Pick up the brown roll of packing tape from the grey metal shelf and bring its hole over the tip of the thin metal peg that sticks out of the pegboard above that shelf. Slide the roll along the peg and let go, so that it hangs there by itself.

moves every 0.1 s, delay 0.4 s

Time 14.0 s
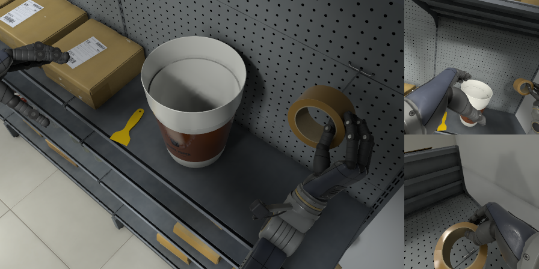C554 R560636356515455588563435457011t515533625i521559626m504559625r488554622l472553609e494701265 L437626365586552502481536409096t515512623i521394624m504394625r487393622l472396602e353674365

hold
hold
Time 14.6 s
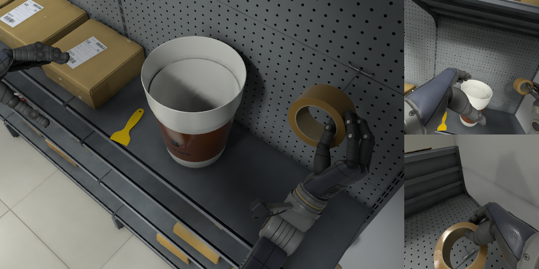C554 R560636356515455588563435456011t515533625i521559626m504559625r488554622l472553609e494701265 L437625365586552502481536409096t515512623i521394624m504394625r487393622l472396602e353674365

R507500508
R514500516
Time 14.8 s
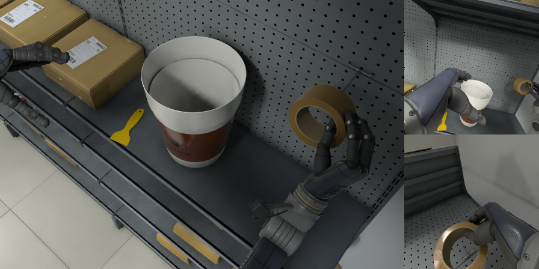C554 R560636356515455588563435456011t515533625i521559626m504559625r488554622l472553609e494701265 L437625365586552502481536409096t515512623i521394624m504394625r487393622l472396602e353674365

R520501523
R523502526500501500500
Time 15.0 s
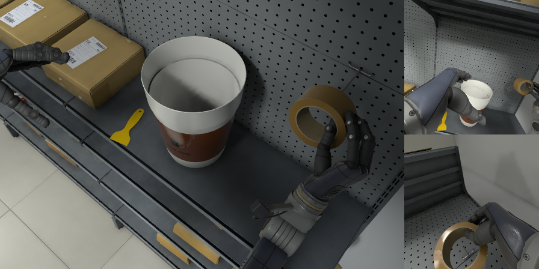C554 R560636356515455588563435456011t515533625i521559626m504559625r488554622l472553609e494701265 L437625365586552502481536409096t515512623i521394624m504394625r487393622l472396602e353674365

R522504526
R518508522
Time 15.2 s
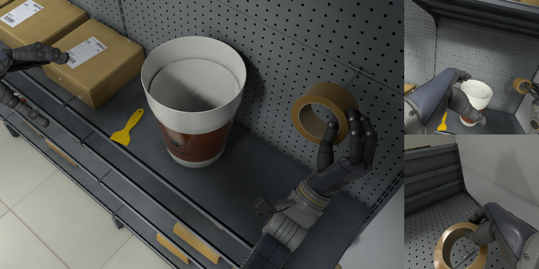C554 R563636358515455588563435456011t515533625i521559626m504559625r488554622l472553609e496700267 L437625365586552502481536409096t515512623i521394624m504394625r487393622l472396602e353674365

R513510515
R507510507
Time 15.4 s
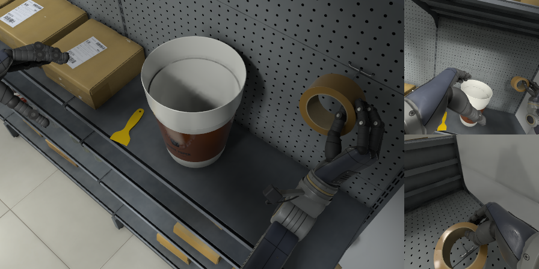C554 R568636365515455588562435456011t515533625i521559626m504559625r488554622l472553609e499695271 L437625365586552502481536409096t515512623i521394624m504394625r487393622l472396602e353674365

R502507501
R500503499
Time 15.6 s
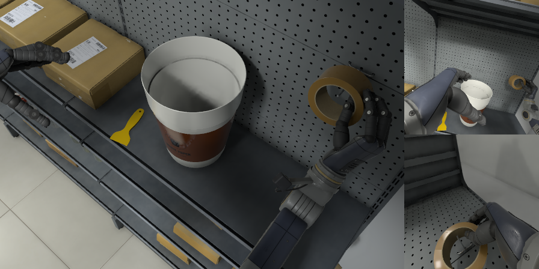C554 R573638371515455588562435456011t515533625i521559626m504559625r488554622l472553609e503688277 L437626365586552502481536409096t515512623i521394624m504394625r487393622l472396602e353674365

hold
Rt501524491i500485495m500496499r501494497
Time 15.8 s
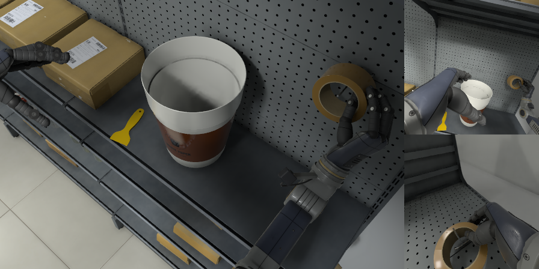C554 R575641374515455588562435456011t515533625i521559626m504559625r488554622l472553609e506682281 L437626365586552502481536409096t515512623i521394624m504394625r487393622l472396602e353674365

hold
R499500498t500518494i499488496m500497499r500496498
